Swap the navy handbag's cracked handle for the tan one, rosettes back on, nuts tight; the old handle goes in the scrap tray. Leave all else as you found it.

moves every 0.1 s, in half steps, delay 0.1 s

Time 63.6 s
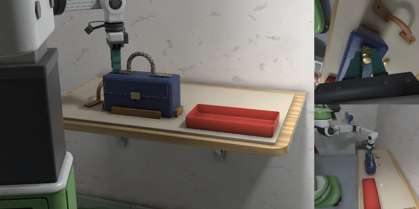C519 R461609668500600500478500598024e381550646

R501498498500380500500e502520496
R500498500500380500500
R500498500500382500500
R500498500500382500500e502522494
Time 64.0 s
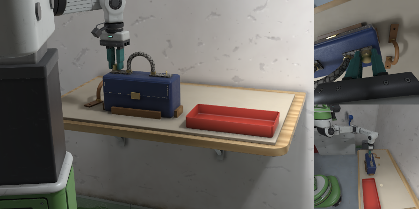C519 R461609668500600500411500545024e381555645

R500498500500380500500
R500498500500380500500
R500498500500380500500e507526494
R501498498500382500500
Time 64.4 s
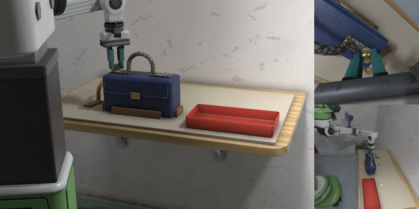C519 R461609668500600500413500451024e382561644

R501498498500382500500
R500498500500382500500e510532491
R500498500500388500510
R500498500500428500508e506514496
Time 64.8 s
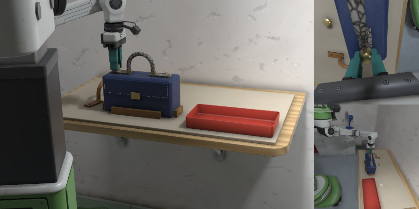C519 R461609668500600500481500402024e384567642

hold
hold
hold
hold
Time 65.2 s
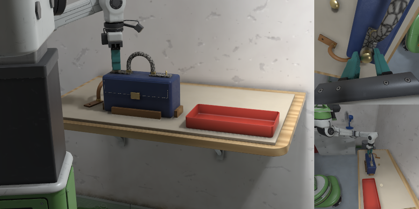C519 R461609668500600500513500401033e385569642

hold
hold
R500500500500548500500e489462511
R500500500500598500500e485444515
R500498500500620500500
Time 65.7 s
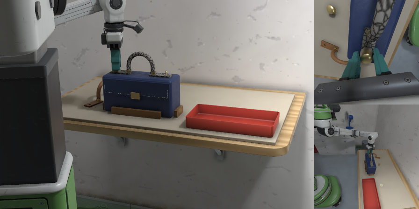C519 R461609668500600500489500401032e384566643

R501500498500620500500e492468508
R501498498500620500500
R500500500500620500500e495472507
R500500500498622499500
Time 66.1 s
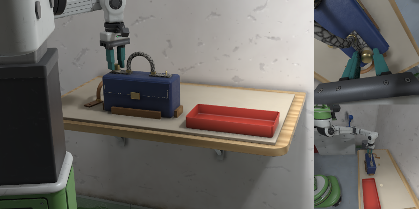C519 R461609668500600501416500445032e382558645

R500498500500622500500e498476506
R501498498500620500500
R500500500500620500500e498474506
R500500500500620500500
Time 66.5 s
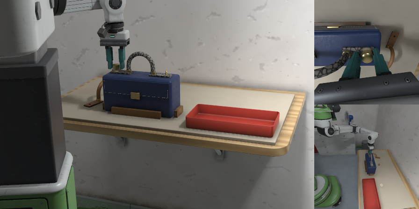C519 R461609668500600500402500520032e381553646

R500498500500620500500
R501498498500622500500e498478504
R500500500500622500500
R500500500500620500500
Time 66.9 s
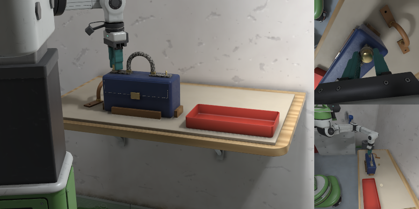C519 R461609668500600500454500589032e381549647

R500500500500620500500e501484503
R500498500500620500500
R500498500500622500500e498478504
R500500500501622498500
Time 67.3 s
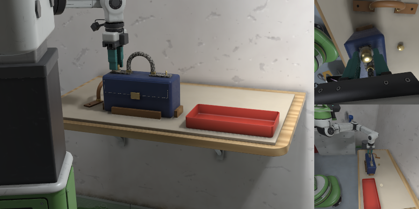C519 R461609668500600500550500587032e381545647

R500498500501620498500
R499500497500620500500e497484501
R501500498500620500500
R500498500500620500500
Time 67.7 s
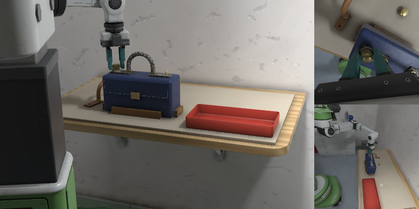C519 R461609668500600500596500527032e381542648

R500498500500622500500e504490502
R500500500500622500500
R500500500501612498467e502488501
R500502500501570498500
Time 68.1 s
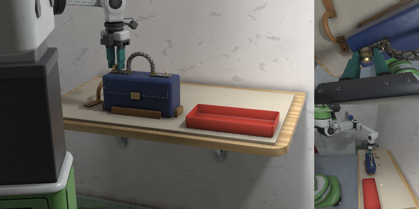C519 R461609668500600500581500442032e382540648

R500498500500526500500
hold
R501498498500500500500
hold
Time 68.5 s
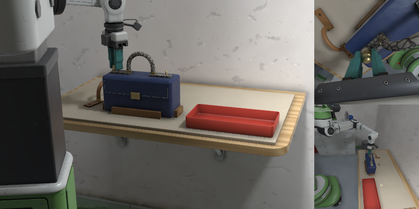C519 R461609668500600500559500419024e381539648

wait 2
R500498500500452500500
R500498500500402500500e496506498
R500498500500380500500
R501498498500380500500
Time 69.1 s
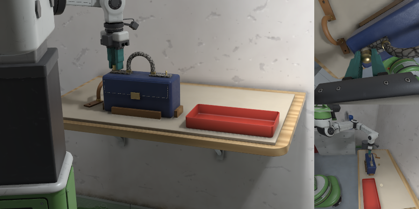C519 R461609668500600500583500444024e381540648

R503498499500380500500e498506499
R503498499500378500500
R503498499500378500500
R501498498500380500500e501514498
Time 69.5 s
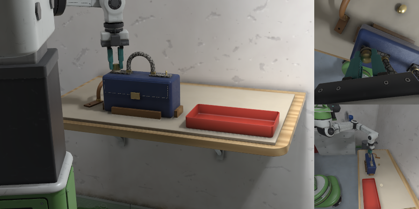C519 R461609668500600500598500518024e381542648

R501498498500380500500
R503498499500380500500e503512499
R503498499500378500500
R503498499498378499500e503514499
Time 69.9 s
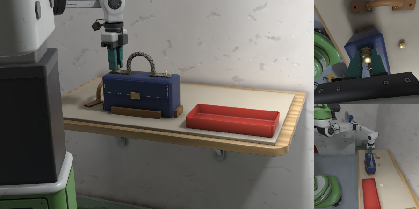C519 R461609668500600500538500593024e381545647

R501498498498380499500
R503498499500380500500e503516499
R503498499500380500500
R503498499498378499500e499514497
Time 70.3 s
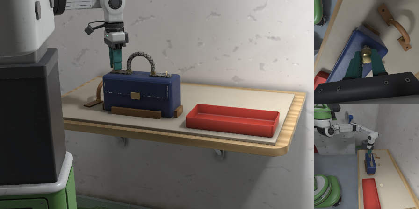C519 R461609668500600500462500592024e381548647

R500498500500378500500
R500498500500380500500
R500498500501380498500e501524494
R501498498500378500500
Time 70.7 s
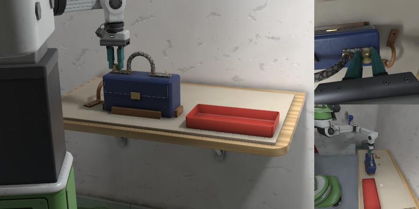C519 R461609668500600500402500518024e381553646

R500498500500378500500e504524495
R500498500500380500500
R500498500500380500500e502524494
R500498500500378500500
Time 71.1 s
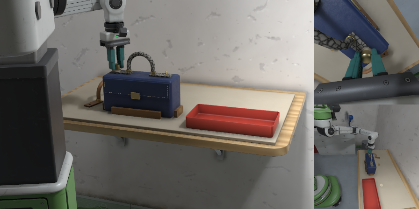C519 R461609668500600500424500435024e382558645

R501498498500378500500e505526493
R501498498500388500510
R501498498500430500509
R500498500500474500500
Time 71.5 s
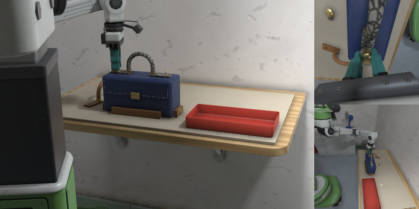C519 R461609668500600500501500400024e383564643

hold
hold
R500498500500500500500
hold
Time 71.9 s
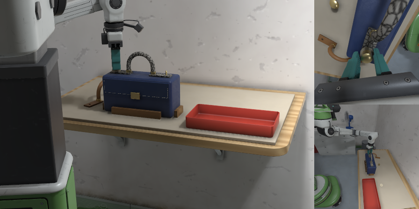C519 R461609668500600500513500401033e383565643

hold
R501500498500550500500e494484504
R501500498500600500500
R500500500500618500500e492468508
R500500500500620500500
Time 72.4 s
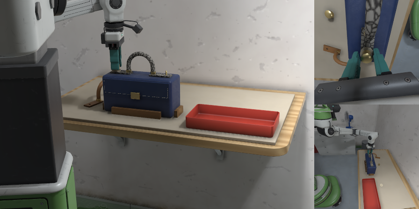C519 R461609668500600500478500402033e383562644

R500500500500622500500e493472506
R500498500500622500500
R500498500500620500500e495470507
R500500500500620500500
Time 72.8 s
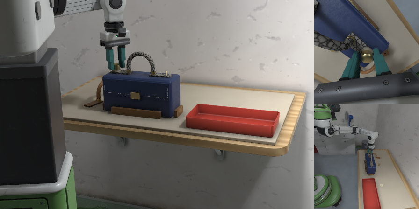C519 R461609668500600500410500456033e382556645

R500500500500622500500
R501498498498622499500e498478504
R501498498500622500500
R500500500500622500500
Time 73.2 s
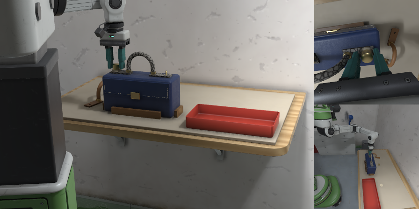C519 R461609668500600500409500542033e381551646

R500500500500620500500e498480504
R500498500500620500500
R500498500500622500500e497478503
R500500500500622500500
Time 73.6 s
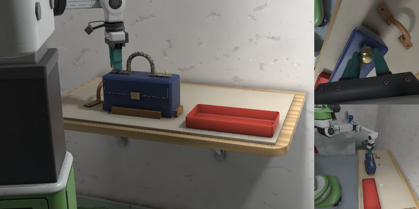C519 R461609668500600500476500597033e381547647

R500500500500620500500
R500500500500620500500e499486502
R500498500501622498500
R500498500501622498500e497482501
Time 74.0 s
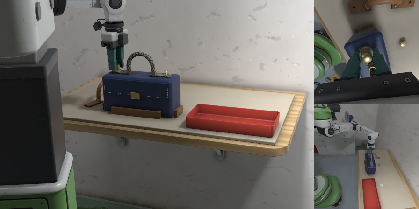C519 R461609668500600500551500586033e381544648

R498500499500622500500
R501500498500622500500
R500498500500620500500e504490502
R500498500500620500500
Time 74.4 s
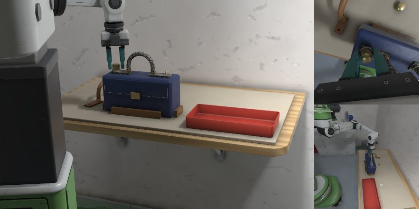C519 R461609668500600500600500502033e381541648

R500500500501622498500e497484501
R500502500501614498467
R500498500500572500500
hold
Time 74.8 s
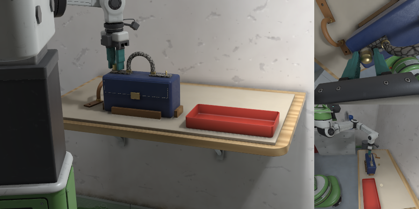C519 R461609668500600500573500432033e381539648

R500500500500504500500
hold
hold
hold
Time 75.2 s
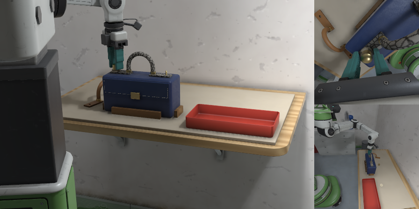C519 R461609668500600500557500418033e381539648

hold
hold
hold
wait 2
R501500498500450500500
